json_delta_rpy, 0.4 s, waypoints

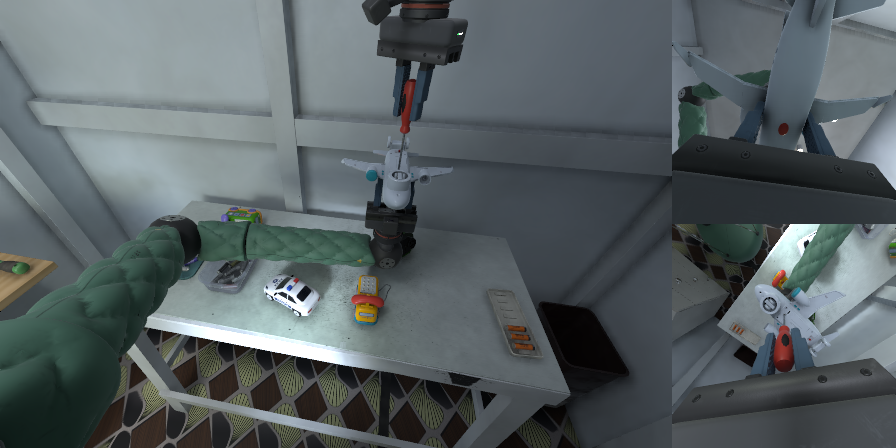R 624 -26 544, 1 1 -100, 56 83 1, 22. L 651 -28 397, 0 0 100, 0 100 0, 51. Base. Head 9 39. Camera 148 14 684, 76 13 -64, 16 -99 0

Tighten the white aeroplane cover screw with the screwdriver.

{"right": {"position": {"x": -1.4, "y": -5.1, "z": 1.2}, "rotation": {"roll": -1.0, "pitch": -0.2, "yaw": 54.3}, "grip": 0.00}, "left": {"position": {"x": -1.1, "y": 0.1, "z": 0.7}, "rotation": {"roll": 0.1, "pitch": -0.1, "yaw": -0.1}, "grip": 0.38}, "head": {"pan": 0.4, "tilt": -0.6}}
